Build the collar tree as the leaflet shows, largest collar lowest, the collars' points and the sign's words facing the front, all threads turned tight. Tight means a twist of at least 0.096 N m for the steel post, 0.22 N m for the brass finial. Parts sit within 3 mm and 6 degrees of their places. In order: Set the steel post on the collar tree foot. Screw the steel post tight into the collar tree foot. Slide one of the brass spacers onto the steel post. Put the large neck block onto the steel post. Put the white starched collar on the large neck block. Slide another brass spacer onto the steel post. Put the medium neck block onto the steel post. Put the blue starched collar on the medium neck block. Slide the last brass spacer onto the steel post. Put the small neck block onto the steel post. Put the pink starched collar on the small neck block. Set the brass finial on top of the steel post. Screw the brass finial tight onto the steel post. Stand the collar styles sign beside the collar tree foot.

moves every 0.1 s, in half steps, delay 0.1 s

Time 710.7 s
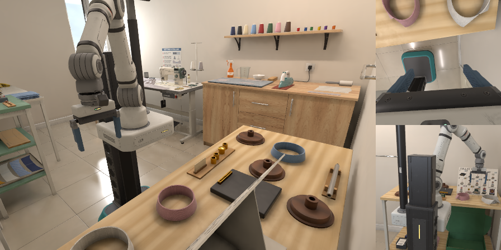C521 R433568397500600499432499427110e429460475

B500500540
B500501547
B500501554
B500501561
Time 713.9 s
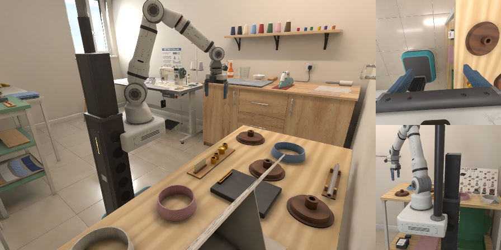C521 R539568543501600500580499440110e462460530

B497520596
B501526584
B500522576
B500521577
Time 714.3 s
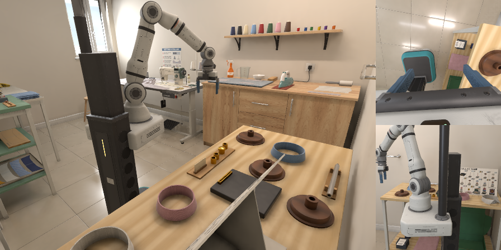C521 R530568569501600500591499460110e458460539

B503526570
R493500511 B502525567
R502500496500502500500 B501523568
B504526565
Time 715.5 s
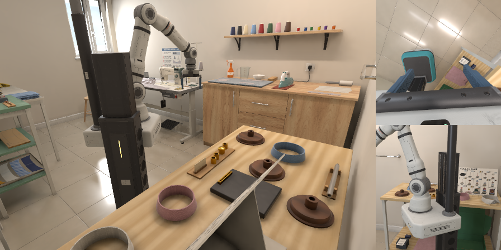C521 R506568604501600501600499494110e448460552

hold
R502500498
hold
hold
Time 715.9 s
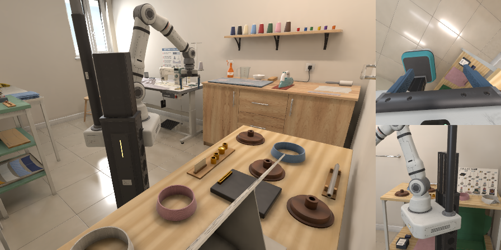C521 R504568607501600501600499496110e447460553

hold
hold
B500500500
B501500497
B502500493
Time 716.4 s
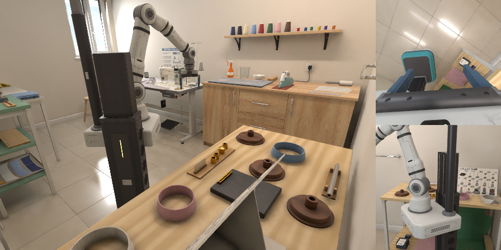C521 R504568606501600501600499496110e447460553

B504500486
B505500477
B506500467
R502500498 B507500458
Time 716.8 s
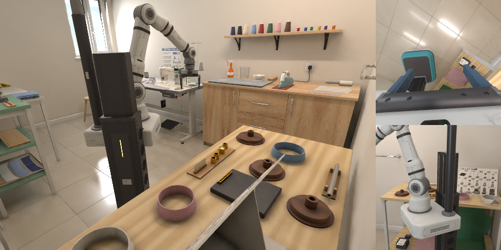C521 R505568607501600501600499495110e448460553

B508499451
B509499444
B510498437
B512498430
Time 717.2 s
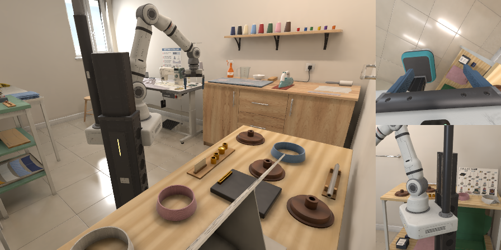C521 R512568602501600501599499487110e451460554

B513497423
B513497416
R500500498 B515496409
B516494406
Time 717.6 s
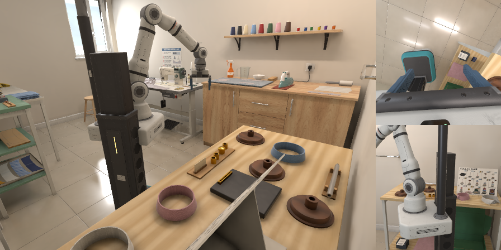C521 R523568594501600500596499474110e455460555

R504502500 B517494403
R500500500 B515495401
B517491401
B519490403
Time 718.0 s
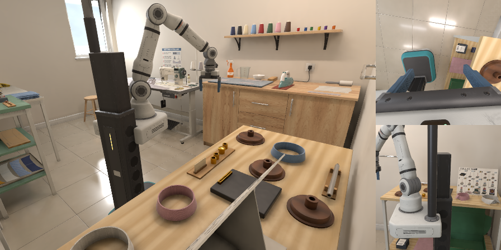C521 R537568577501600500588499453110e463460554

B517493404
B518491401
B520487408
B518490408
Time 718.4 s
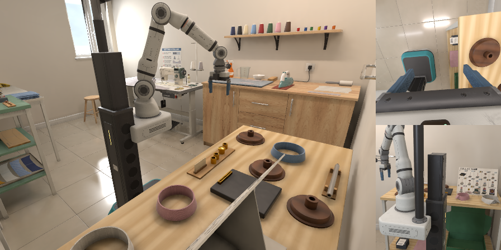C521 R550567554502600500574499432110e472460551

B518490405
B521484411
B519486412
B516489410
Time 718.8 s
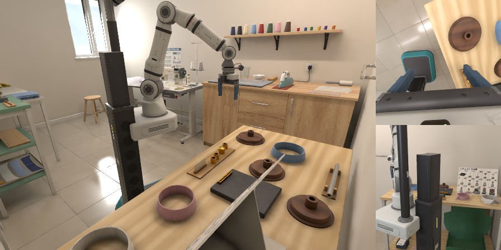C521 R559568528501600500553499415110e482460545

B520483415
B521481415
B519486414
B522482414
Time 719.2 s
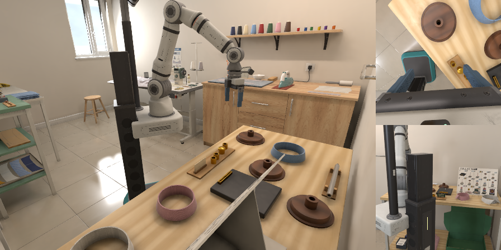C521 R558570501500600500529500404110e487460539

B523478419
B520483420
B520481418
B521477424
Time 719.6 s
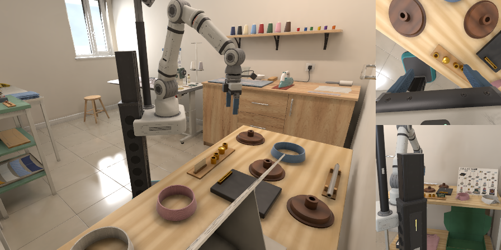C521 R549569477500600500503500400110e492460531

B518479423
B516480423
B518475433
B516475433
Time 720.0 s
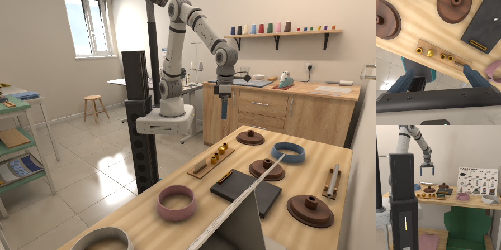C521 R538567460501600499481499402110e495460523

B512478435
B513474442
B513472445
B510474448
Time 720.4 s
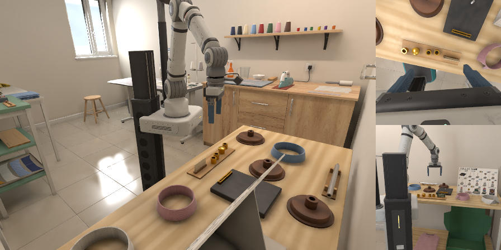C521 R527568444501600499463499407110e496460516

R497492510 B509473453
B509470461
R503506492 B506471464
B505471467
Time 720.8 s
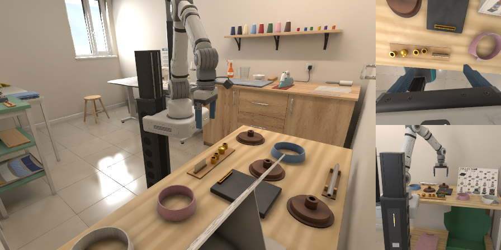C521 R517569434500600499449500414110e497460510

B504469475
B502469480
B500469484
B500468489
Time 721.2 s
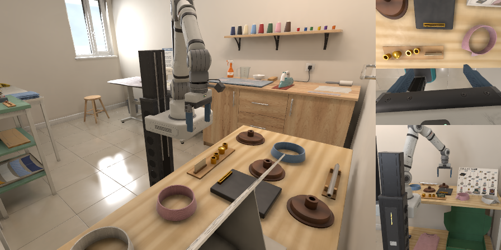C521 R510569429500600499442500419110e497460507

R502502498 B498468493
hold
hold
hold
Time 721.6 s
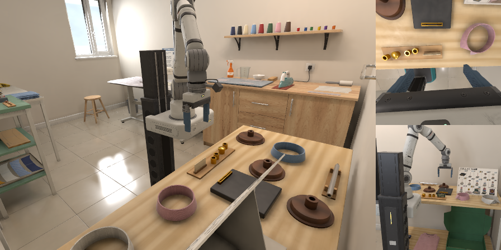C521 R509568429500600499441499419110e497460506

hold
hold
R500502500 B500500500
R500514500e500514500
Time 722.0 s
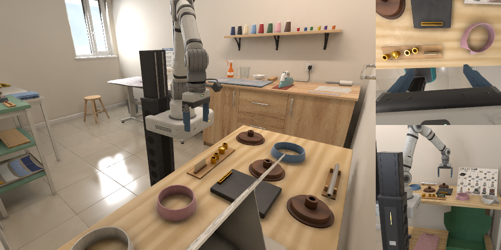C521 R509568429500600499441499419110e497460506

R500530498e500530500
R500542502e500542500
R500550502e500544496
R500552500e500544496
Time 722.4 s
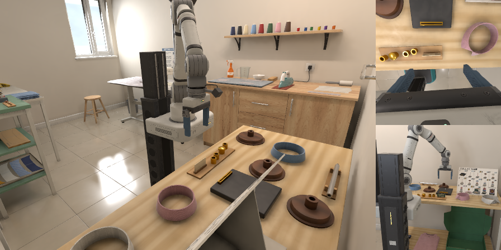C521 R509574429500600499441499419110e497466506

R500546498e500544498
R500542500e500544500
R500540500e500542502
R500530500e499540508
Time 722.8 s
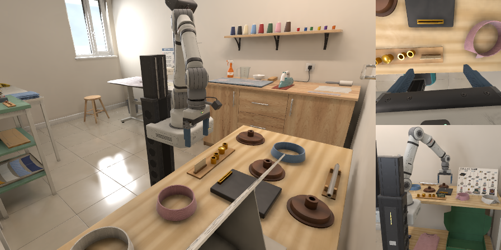C521 R509584429500600499441499419110e497475505

Re499524508
hold
hold
hold
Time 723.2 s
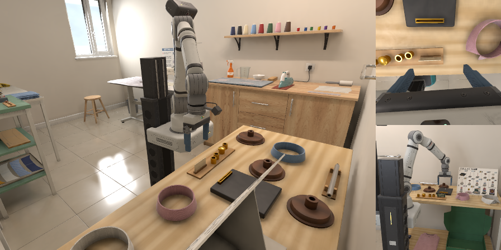C521 R509588429500600499441499419110e497480507

hold
R516514500504492502460
R535528495507482507460
R568534487509468511460
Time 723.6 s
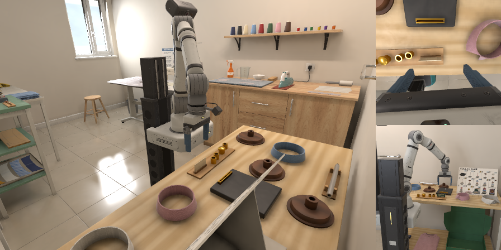C521 R510589429500600500442500418110e497481505

R592532481507456513500
R611528479504446517460
R617524478502444518460
R619520474500444518460
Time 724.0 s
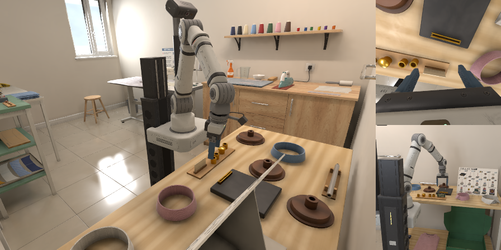C521 R528596426489599504470500405083e508486495

R617518474498444518460
R617516474496446520467
R619514472494448521500
R620514470494450521500
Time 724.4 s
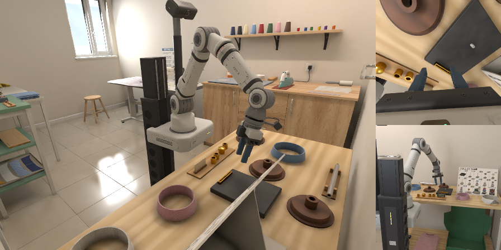C521 R553600420474596495510498401047e525495488

R620516470492452521500
R619516472488454519500
R622514470486458519500
R622514468484462517500
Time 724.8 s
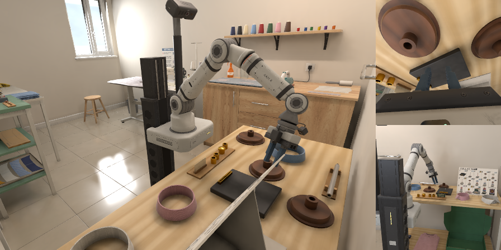C521 R579603414464591478545497411032e543507485

R622516468484464515500
R624514470483468510500
R624514470479474506500
R617514472480478502500
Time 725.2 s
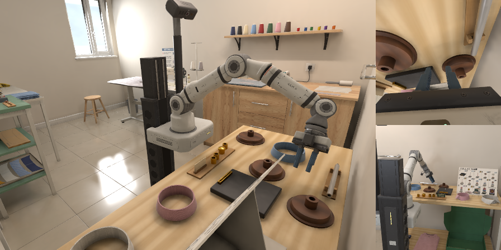C521 R605605408462583459567494426032e560524485

R605512474482482498500
R576508480484488496500
R550506487488494495500
R523502492
